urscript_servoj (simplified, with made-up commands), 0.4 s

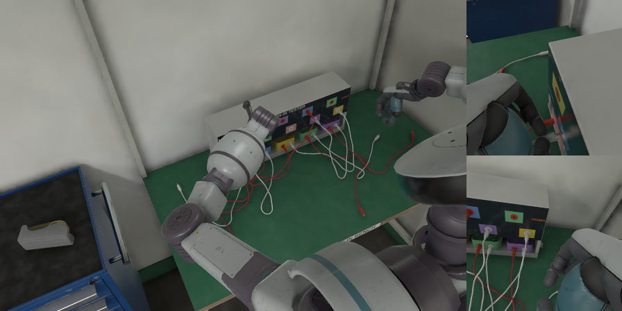R joints 76 81 -79 108 69 -49 59, 622 -463 214, -5 34 -94, 93 -33 -17, 7, tips 24 39 133, 26 78 135, 9 55 93. L joints 71 18 -73 80 39 -95 159, 798 4 121, 39 -37 -85, 4 -91 41, 0, tips 25 -45 133, 27 -69 135, 9 -56 79. Torso joints 554. Base. Camera -124 405 1190, 64 -25 -73, -43 -90 -8
right: servoj([1.3231, 1.4215, -1.3817, 1.8788, 1.2099, -0.8534, 1.0364])
right: rq_move(240)
right: set_thumb([0.024, 0.039, 0.133])
right: set_index([0.026, 0.078, 0.135])
right: set_middle([0.009, 0.055, 0.093])
left: servoj([1.2455, 0.3171, -1.2670, 1.3920, 0.6864, -1.6591, 2.7779])
left: rq_move(255)
left: set_thumb([0.025, -0.045, 0.133])
left: set_index([0.027, -0.069, 0.135])
left: set_middle([0.009, -0.056, 0.079])
set_torso([0.554])
set_base([0.000, 0.000, 0.0000])

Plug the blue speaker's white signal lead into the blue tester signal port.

right: servoj([1.3229, 1.4205, -1.3819, 1.8775, 1.2104, -0.8533, 1.0358])
right: rq_move(239)
left: servoj([1.2477, 0.3101, -1.2661, 1.3754, 0.6838, -1.6517, 2.7703])
left: set_thumb([0.026, -0.052, 0.129])
left: set_index([0.029, -0.061, 0.131])
set_base([0.000, 0.000, -0.0001])
